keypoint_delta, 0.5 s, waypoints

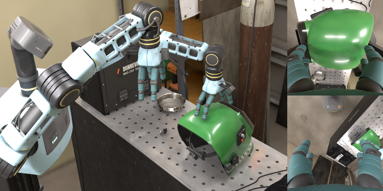R -21 660 1159, 0 100 0, 24 0 97, 112, tips 19 -66 131, 19 66 131, -19 66 131, -19 -66 131. L 201 929 1433, 0 100 0, -76 0 -65, 112, tips 19 74 126, 19 -74 126, -19 -74 126, -19 74 126. Camera 1181, -4 51 86, 100 7 0

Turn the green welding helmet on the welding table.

R500500500500500500500500500 L500515500500500500500500500t500499501i500503501m500503501r500496502
